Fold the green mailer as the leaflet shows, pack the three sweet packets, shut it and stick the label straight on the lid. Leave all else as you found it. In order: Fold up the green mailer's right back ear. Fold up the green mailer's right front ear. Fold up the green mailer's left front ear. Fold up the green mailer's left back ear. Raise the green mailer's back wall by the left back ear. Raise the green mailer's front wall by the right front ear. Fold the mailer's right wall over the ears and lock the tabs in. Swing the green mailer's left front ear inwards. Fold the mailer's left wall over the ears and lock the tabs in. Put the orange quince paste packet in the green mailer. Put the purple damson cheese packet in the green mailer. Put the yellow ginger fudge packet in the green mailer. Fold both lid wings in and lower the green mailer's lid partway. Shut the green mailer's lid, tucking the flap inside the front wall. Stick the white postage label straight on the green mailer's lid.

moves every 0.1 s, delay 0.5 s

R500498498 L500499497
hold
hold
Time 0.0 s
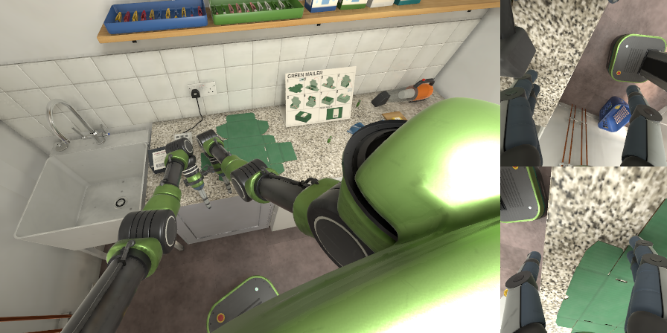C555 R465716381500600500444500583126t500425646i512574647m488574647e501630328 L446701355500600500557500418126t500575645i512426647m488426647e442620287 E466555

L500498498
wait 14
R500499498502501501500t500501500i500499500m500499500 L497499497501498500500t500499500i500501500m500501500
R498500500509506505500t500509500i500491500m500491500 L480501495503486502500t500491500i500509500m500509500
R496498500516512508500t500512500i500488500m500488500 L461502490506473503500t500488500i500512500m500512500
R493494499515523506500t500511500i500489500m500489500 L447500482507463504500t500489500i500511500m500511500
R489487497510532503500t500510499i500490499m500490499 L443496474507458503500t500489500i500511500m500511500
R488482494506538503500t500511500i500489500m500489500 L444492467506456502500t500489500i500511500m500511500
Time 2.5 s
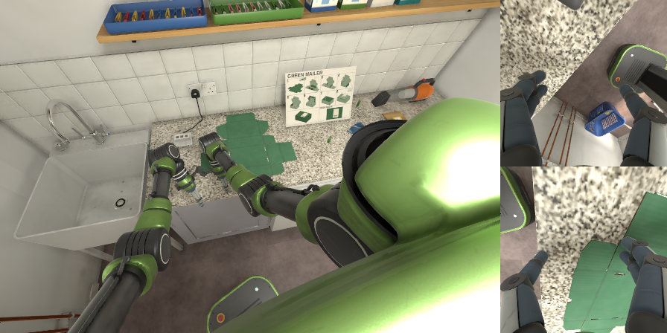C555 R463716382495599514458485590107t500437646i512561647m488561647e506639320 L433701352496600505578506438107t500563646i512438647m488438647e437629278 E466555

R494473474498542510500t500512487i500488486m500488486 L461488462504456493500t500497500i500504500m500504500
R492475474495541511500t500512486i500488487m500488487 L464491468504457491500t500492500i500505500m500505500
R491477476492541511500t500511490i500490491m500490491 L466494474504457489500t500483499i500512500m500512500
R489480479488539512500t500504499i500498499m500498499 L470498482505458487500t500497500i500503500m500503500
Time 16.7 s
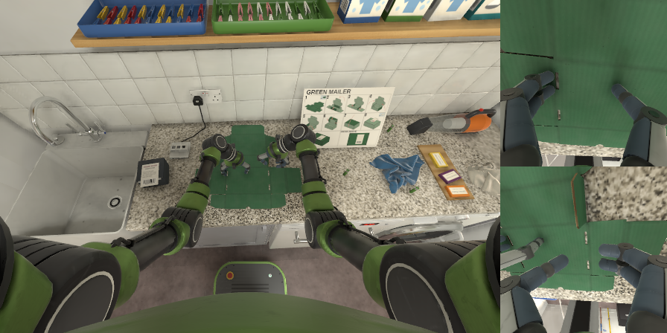C559 R525704370486599501599514501040t500471630i512528630m488528631e553649283 L482720371499600500600501502085t500551645i512449646m488449646e450647288 E500560

R501533482
R500523495
R500512500499500500500
hold
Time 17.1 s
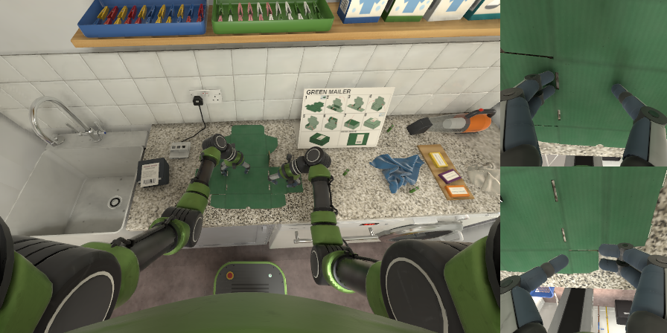C559 R535709347486599501599514501040t500471630i512528630m488528631e555655261 L482720371499600500600501502085t500551645i512449646m488449646e450647288 E500560

hold
hold
R499507501
R498512501
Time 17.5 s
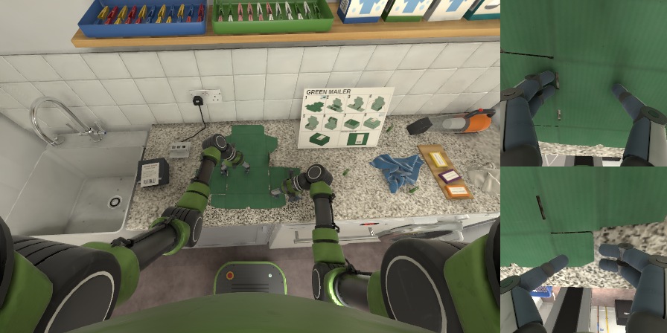C559 R537719337486599501599514501040t500471630i512528630m488528631e555656252 L482720371499600500600501502085t500551645i512449646m488449646e451647288 E500560

R493512501
R488507501
R488503501
hold
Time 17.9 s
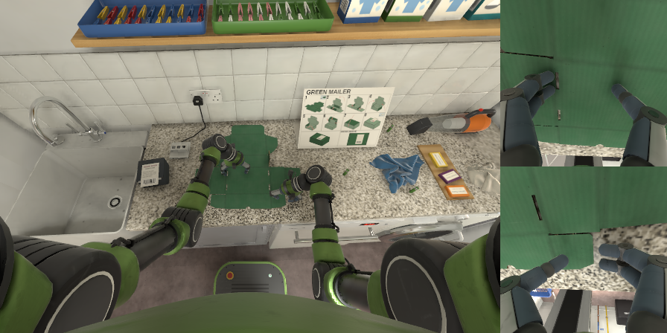C559 R537720337486599500599514501040t500471630i512528630m488528631e555656253 L482720371499600500600501502085t500551645i512449646m488449646e451647288 E500560

R496499500
R497498500m500498500
R498497500
R498496501i500497500
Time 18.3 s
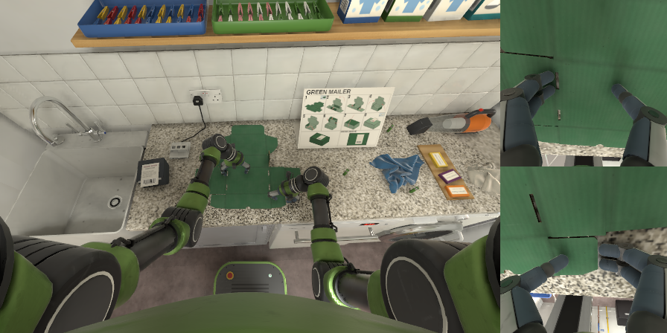C559 R534723337486599500599514501040t500471630i512528630m488528631e555656253 L482720371499600500600501502085t500551645i512449646m488449646e451647288 E500560

R498495501m500496499
R498494501i500496499
R497493501
R496493500501499500500i500495499m500495499
